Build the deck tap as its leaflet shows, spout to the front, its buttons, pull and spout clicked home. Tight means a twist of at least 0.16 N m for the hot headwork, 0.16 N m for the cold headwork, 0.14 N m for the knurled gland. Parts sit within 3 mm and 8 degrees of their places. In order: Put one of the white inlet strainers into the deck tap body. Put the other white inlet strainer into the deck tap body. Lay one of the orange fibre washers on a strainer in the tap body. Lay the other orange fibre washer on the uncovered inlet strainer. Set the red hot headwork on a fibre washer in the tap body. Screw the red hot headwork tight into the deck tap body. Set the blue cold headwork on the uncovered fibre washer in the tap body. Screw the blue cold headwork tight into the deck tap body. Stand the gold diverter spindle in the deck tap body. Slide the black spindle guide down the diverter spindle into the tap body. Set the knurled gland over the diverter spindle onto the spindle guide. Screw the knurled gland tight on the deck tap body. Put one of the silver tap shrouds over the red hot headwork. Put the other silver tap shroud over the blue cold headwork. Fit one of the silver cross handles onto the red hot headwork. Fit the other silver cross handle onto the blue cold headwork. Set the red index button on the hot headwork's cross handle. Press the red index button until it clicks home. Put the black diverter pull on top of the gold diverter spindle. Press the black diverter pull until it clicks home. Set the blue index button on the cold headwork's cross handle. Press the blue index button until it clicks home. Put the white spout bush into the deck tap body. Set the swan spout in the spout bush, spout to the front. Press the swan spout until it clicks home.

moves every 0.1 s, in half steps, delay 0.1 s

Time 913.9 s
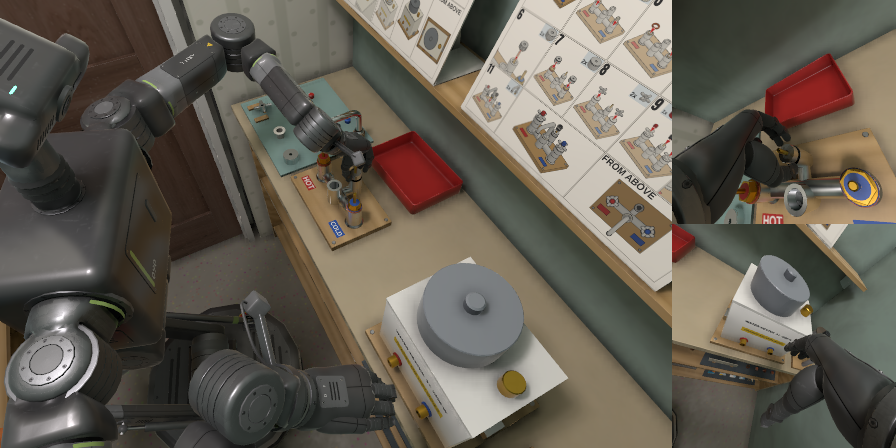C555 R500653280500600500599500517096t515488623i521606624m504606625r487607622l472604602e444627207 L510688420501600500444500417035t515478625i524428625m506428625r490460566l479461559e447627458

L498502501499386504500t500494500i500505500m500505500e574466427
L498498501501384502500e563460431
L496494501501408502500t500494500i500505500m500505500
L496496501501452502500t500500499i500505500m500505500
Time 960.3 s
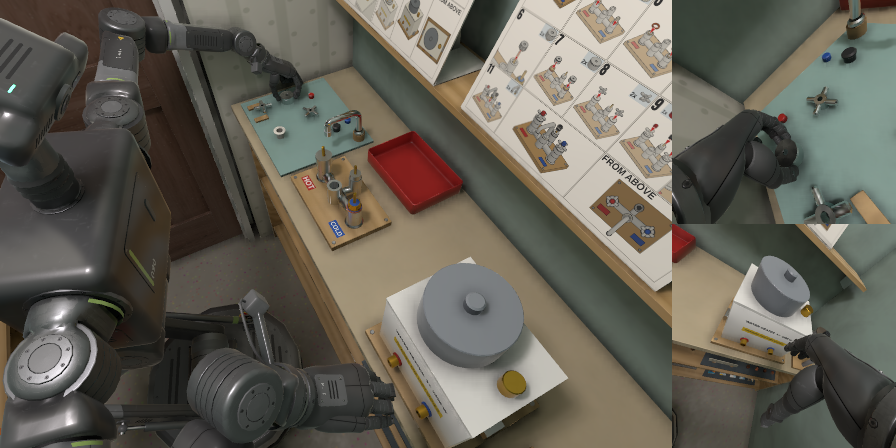C555 R500652280500600500599500517096t515488623i521606624m504606625r487607622l472604602e444627207 L457704518500600500405500468040t515481625i524427626m506427625r490460566l479461560e374627472

Lt500495499i499503499m500501499
Lt501490498i499504499m500503499r500500497l500500498
Lt501486498i499506499m500504499
Lt501488498m500505499r500500497l501500497
Lt501488498i499507499m500506499r500500497
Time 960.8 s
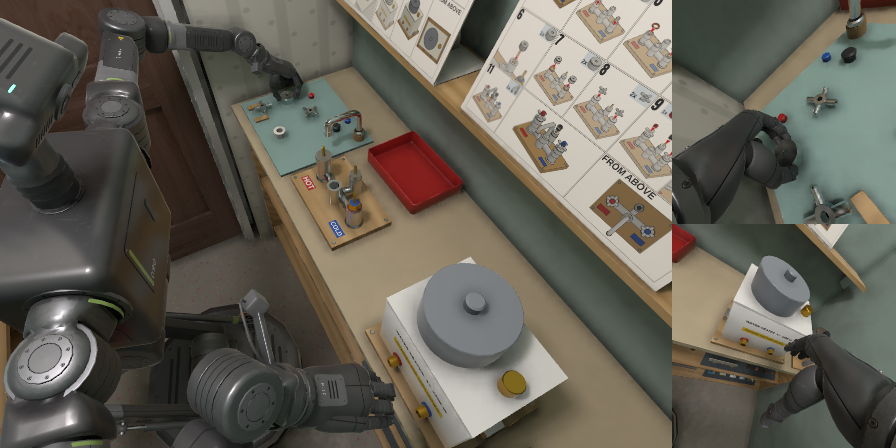C555 R500652280500600500599500517096t515488623i521606624m504606625r487607622l472604602e444627207 L457704518500600500405500468037t515480624i524428626m506427625r490460563l479461557e374627472

Lm500506498r500500497l501499497
Lr500500497
hold
Lr500499497l500500498
L502496499
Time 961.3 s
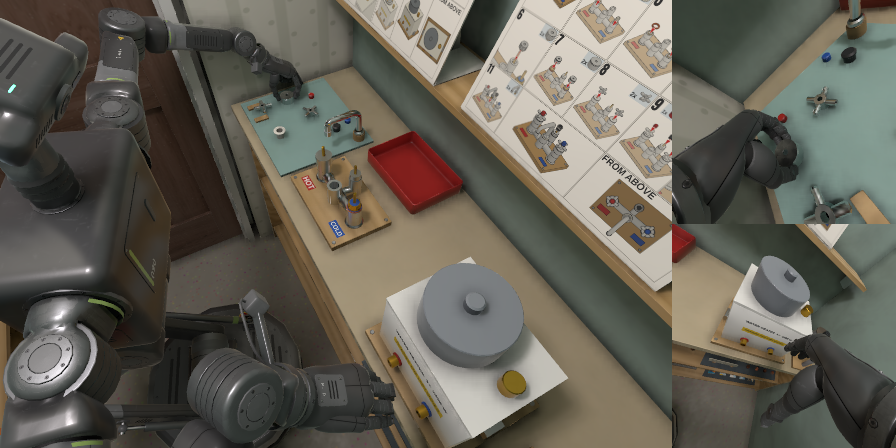C555 R500652280500600500599500517096t515488623i521606624m504606625r487607622l472604602e444627207 L457704518500600500405500468037t515480624i524428626m506428625r490460560l479460554e374627472

L502492499
L501480498r499499498l500499498
L501464498
L503444491e482498495
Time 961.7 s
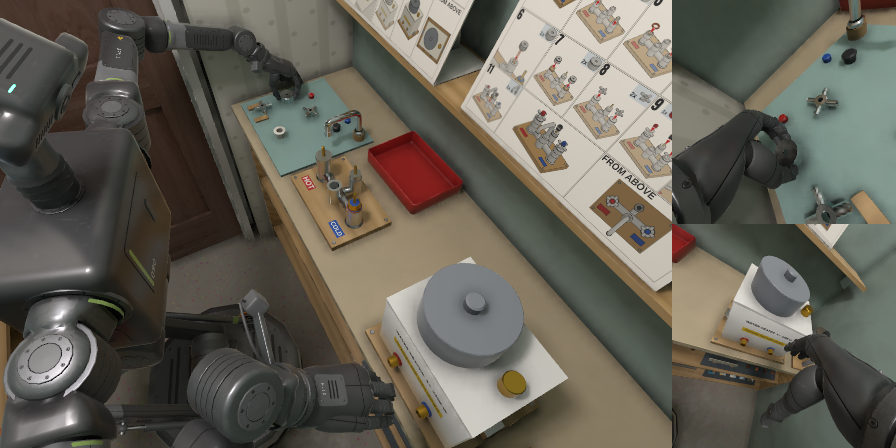C555 R500652281500600500599500517096t515488623i521606624m504606625r487607622l472604602e444627207 L457703518500600500405500468037t515480624i524428626m506428625r490459557l479460552e374627472

L509424481r500498499l500499499e477498492
L516414464e477496492
L521414446e479498494
L529422431
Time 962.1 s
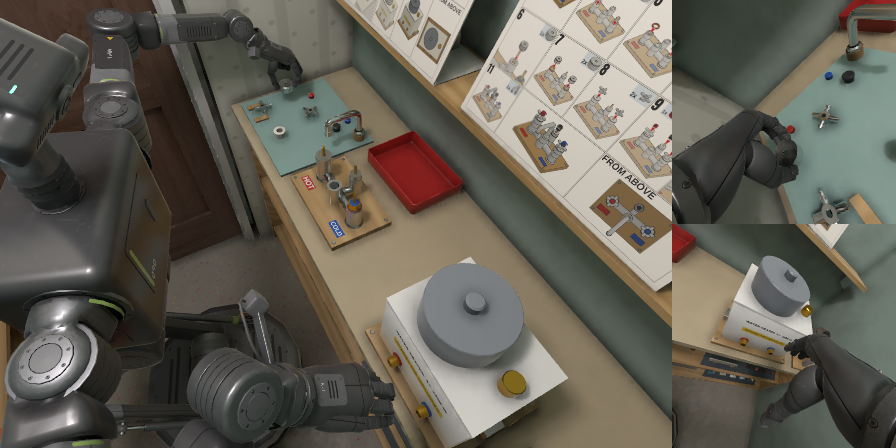C555 R499652281500600500599500517096t515488623i521606624m504606625r487607622l472604602e444627207 L459689514501600500405500468037t515480624i524428626m506428625r490457556l478458551e369626471

L534432419
L536444412
L537452409
L541458406
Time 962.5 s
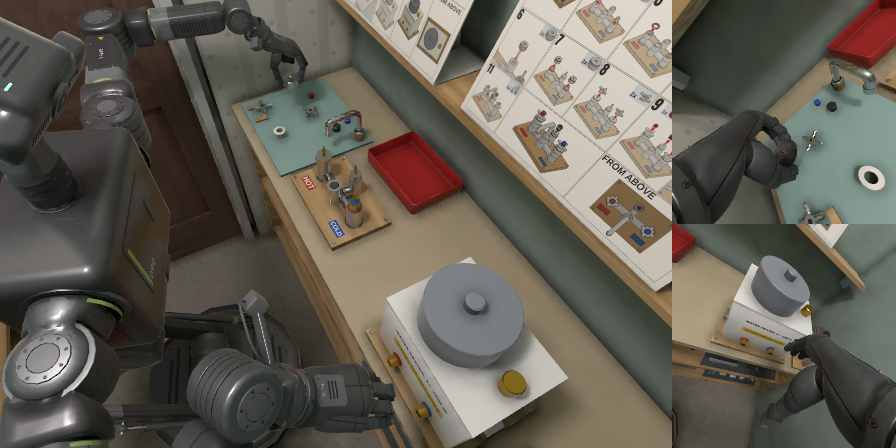C555 R499652280500600500599500517096t515488623i521606624m504606625r487607622l472604602e444626207 L466674497501600500405501468037t515480624i524428626m506428625r490457556l478458551e367625470

L540464404
L541468402
L541474402
L541478402
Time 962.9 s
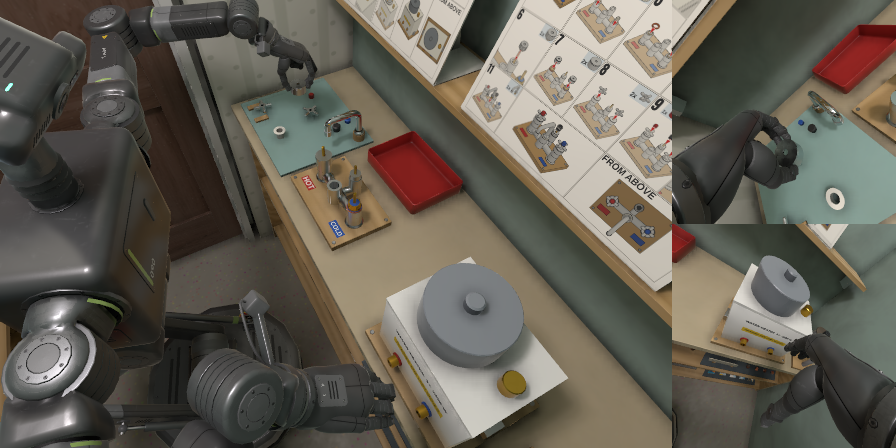C555 R500652280500600500599500517096t515488623i521606624m504606625r487607622l472604602e444626207 L473668480501600500405501468037t515480624i524428626m506428625r490457556l478458551e371625472

L541482402501500502500
L543484399
L543488399
L541490400
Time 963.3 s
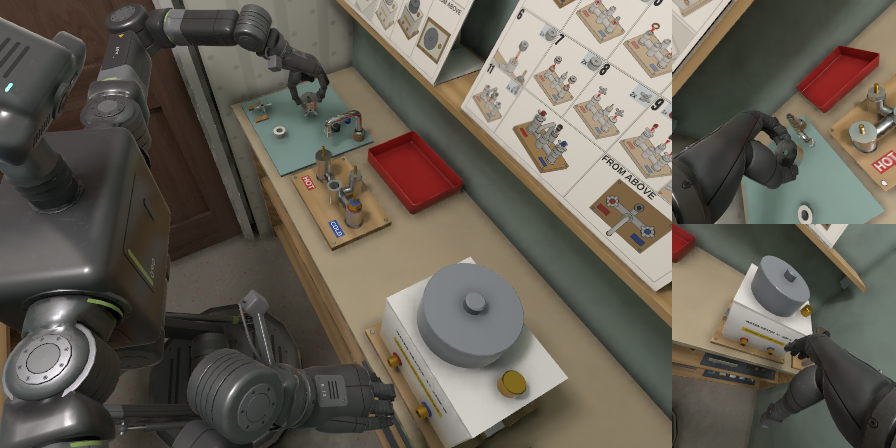C555 R500652280500600500599500517096t515488623i521606624m504606625r487607622l472604602e444626207 L482664460500600500405500468037t515480624i524428626m506428625r490457556l478458551e383626475

L541492400
L541494400
L542498397e604502492
L543502399
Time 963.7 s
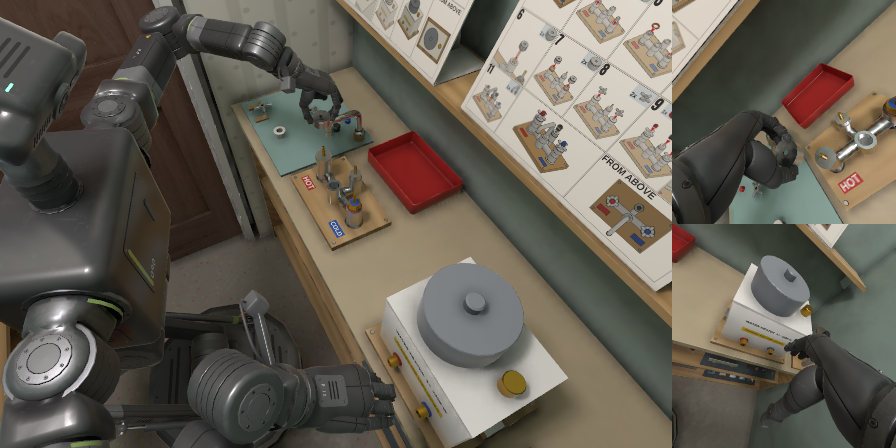C555 R500652280500600500599500517096t515488623i521606624m504606625r487607622l472604602e444627207 L491663437500600500405500468037t515480624i524428626m506428625r490457556l478458551e407628475

L542504397
L541508400
L539514401
L538520405
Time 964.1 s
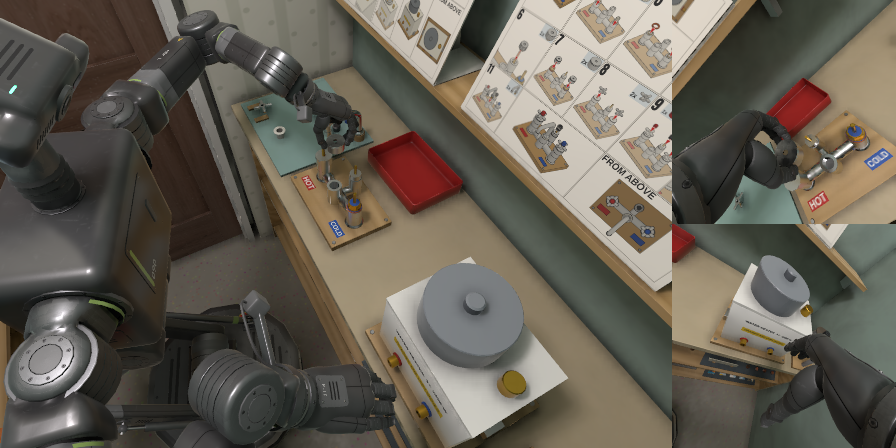C555 R500652280500600500599500517096t515488623i521606624m504606625r487607622l472604602e444627207 L499664419500600500405500468037t515480624i524428626m506428625r490457556l478458551e425629471

L537526407e593508447
L532532419e575510452
L525538438
L514540462
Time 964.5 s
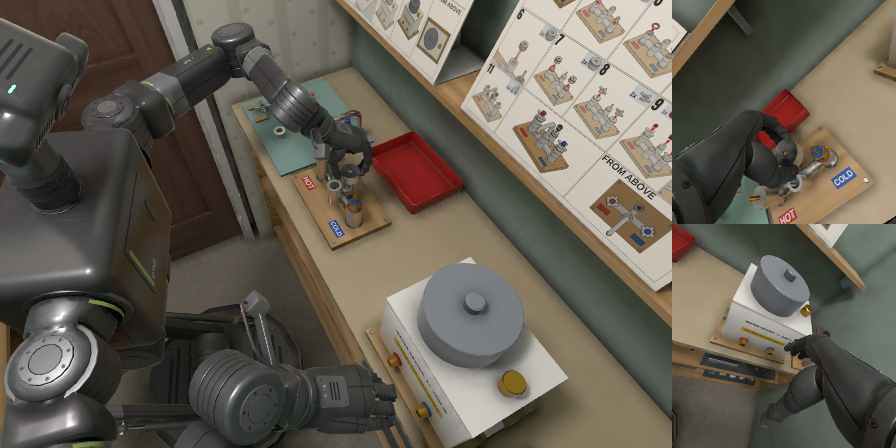C555 R500653280500600500599500517096t515488623i521606624m504606625r487607622l472604602e444627207 L507669400500600500405500468037t515480624i524428626m506428625r490457556l478458551e444631460

L506534484
L499524496
L498510501
hold
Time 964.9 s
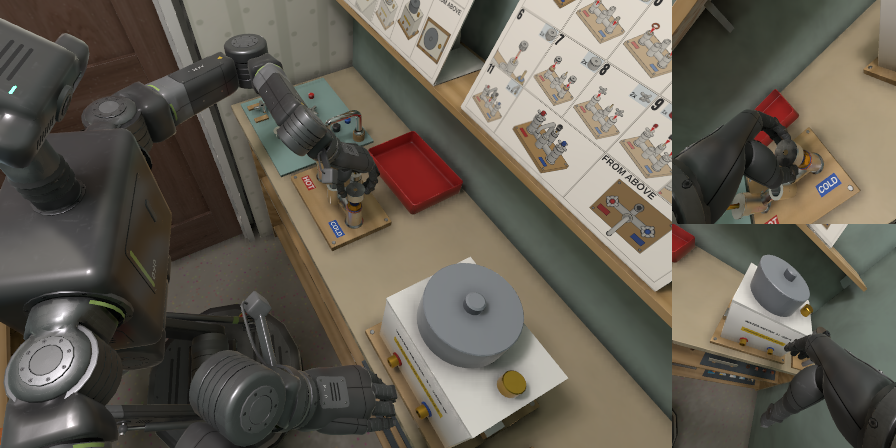C555 R500653280499600500599500517096t515488623i521606624m504606625r487607622l472604602e444627207 L509676395500600500405500468037t515480624i524428626m506428625r490457556l478458551e448635457

hold
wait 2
L497498503
L495498506
Lt500488498m500505499
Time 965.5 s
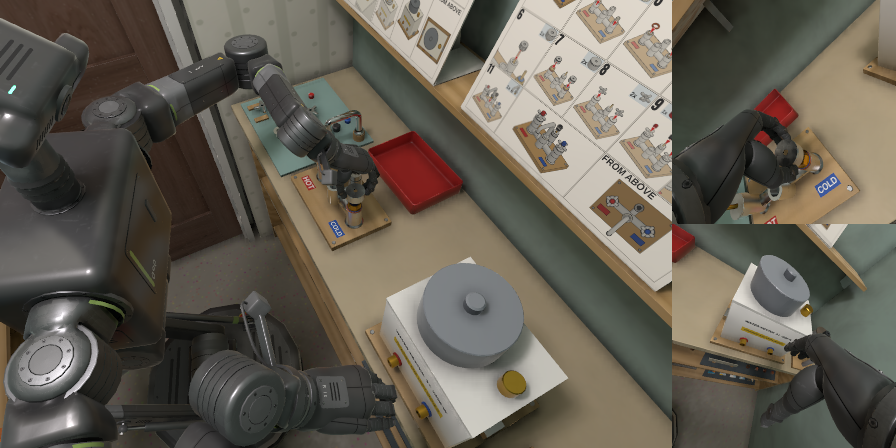C555 R500653280499600500599500517096t515488623i521606624m504606625r487607622l472604602e444627207 L509677395500600500405500468037t515480624i524428626m506428625r490457556l478458551e448635457

hold
hold
L500506500
L500512500
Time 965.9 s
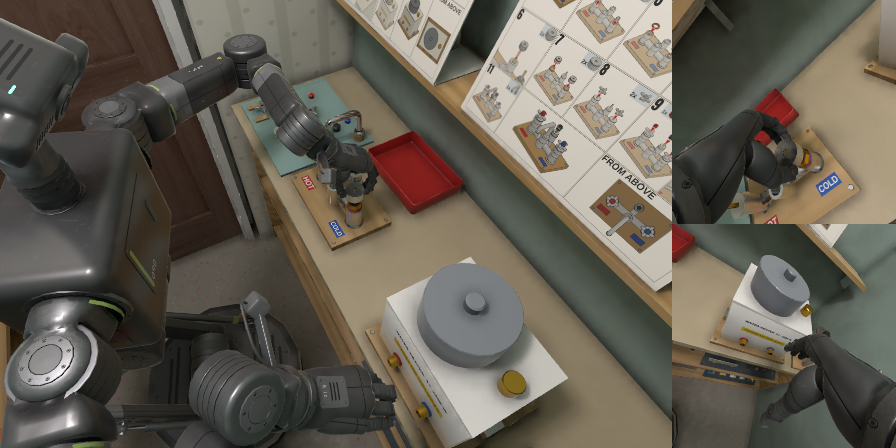C555 R500653280499600500599500517096t515488623i521606624m504606625r487607622l472604602e444627207 L508677395500600500405500468037t514480624i524428626m506427625r490457556l478458551e447635457

L500512500
L498508501
L498506501
L499506502
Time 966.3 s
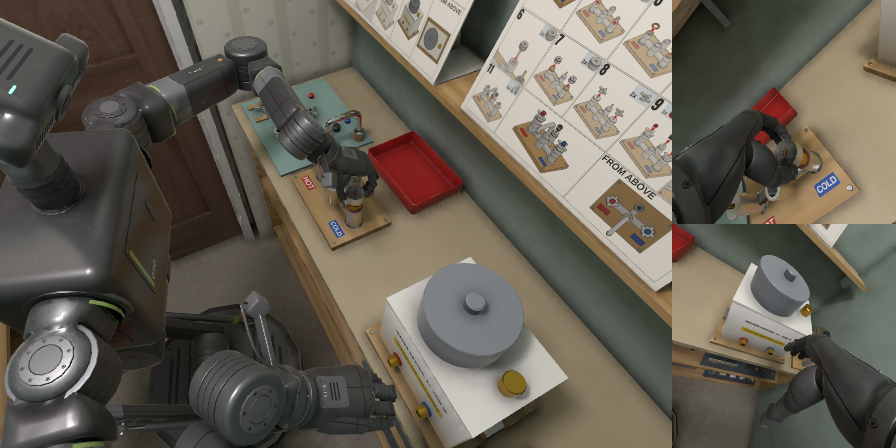C555 R500653280499600500599500517096t515488623i521606624m504606625r487607622l472604602e444627207 L508679395500600500405500468037t514480624i524428626m506427625r490457556l478458551e447636457

hold
hold
L498498501
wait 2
L498516501
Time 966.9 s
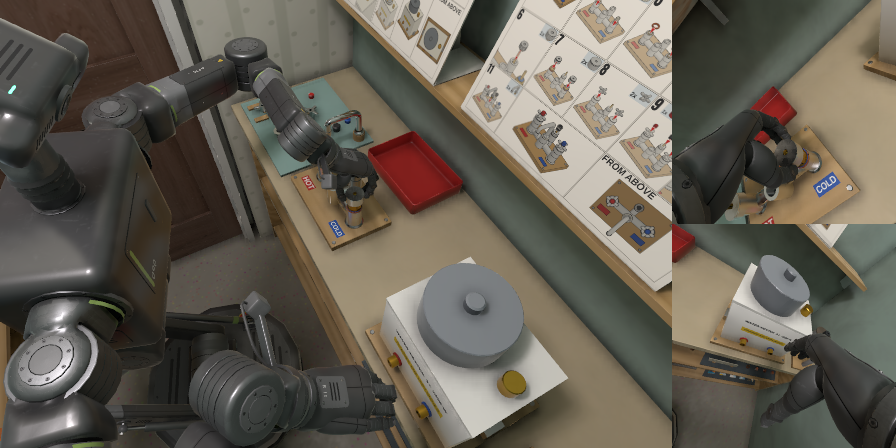C555 R500653280499600500599500517096t515488623i521606624m504606625r487607622l472604602e444627207 L508680395500600500405500468037t514480624i524428626m506427625r490457556l478458551e447637457

L498532501
L498536501
L501526502t501491499i500506499m500504499
Lt500497500i500502500m500501500
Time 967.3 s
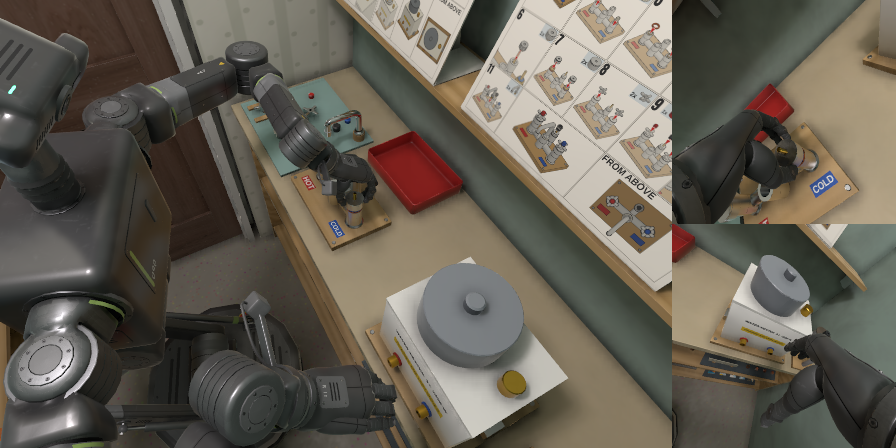C555 R500653280499600500599500517096t515488623i521606624m504606625r487607622l472604602e444627207 L508686395500600500405500468037t514480624i524428626m506427625r490457556l478458551e447640457

L498502501499502498500t500501500i500499500m500499500
L498498501t500501500i499498500m500498500
L498500501500502500500t500501500i500498500m500498500
Lt500502500i500497500m500498500
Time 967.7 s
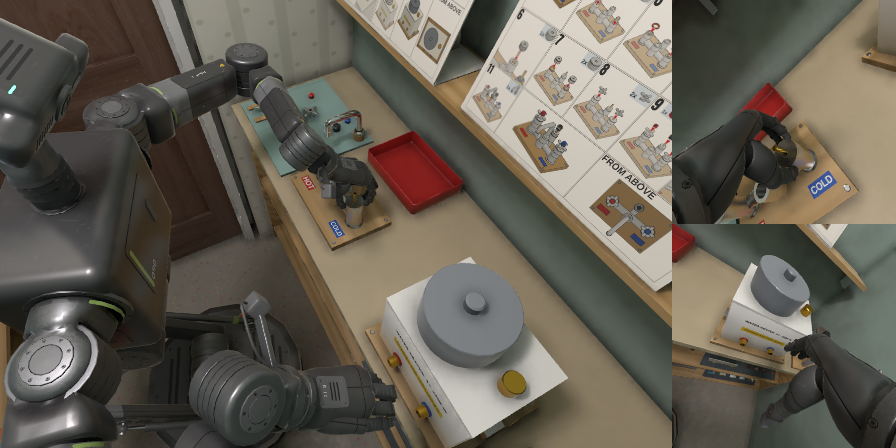C555 R500653280500600500599500517096t515488623i521606624m504606625r487607622l472604602e444627207 L508687395500600500405500469041t514482625i524427626m506426626r490457556l478458551e446640457

Lt500504500i500495500m500496500r500501501l500501501
Lt501503500r500501502
Lr500502506l500501504
Lt501500500r500501504l501503505
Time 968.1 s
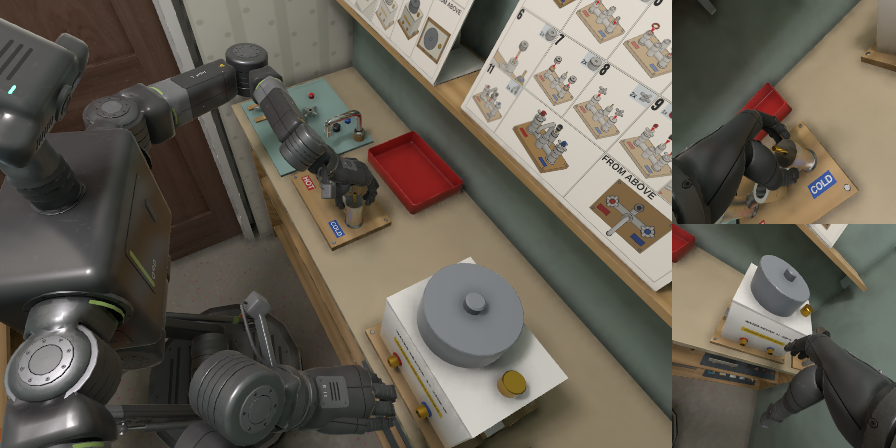C555 R500653280499600500599500517096t515488623i521606624m504606625r487607622l472604602e444627207 L508687395500600500405500469049t515485625i524422626m506422626r490458557l478459552e446640457

Lr500501507l501501506
hold
Lr500501503l500499503
Lr500500502l500500502
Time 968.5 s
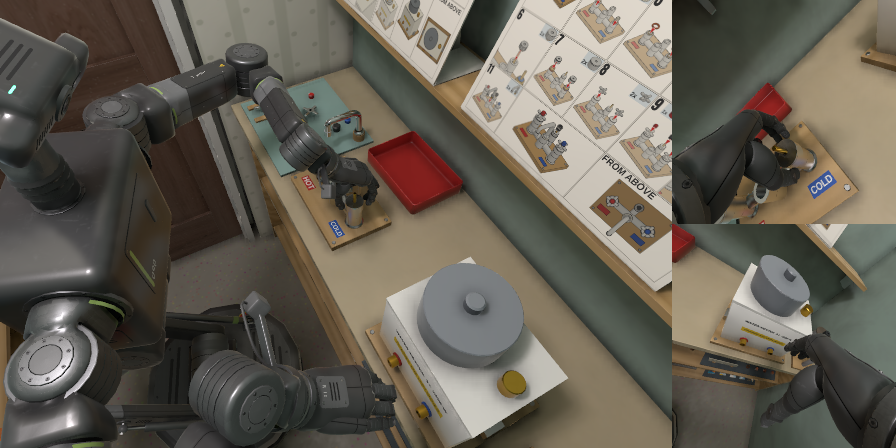C555 R500653280499600500599500517096t515488623i521606624m504606625r487607622l472604602e444627207 L508687395500600500405500469049t515485625i524421626m506421626r490460565l478460558e446640457

L499486502r500500501
L499468502e502478501
L498444507t500498500i500502500m500501500
L494426516t500493499i500504499m500503499r500500499l501500499
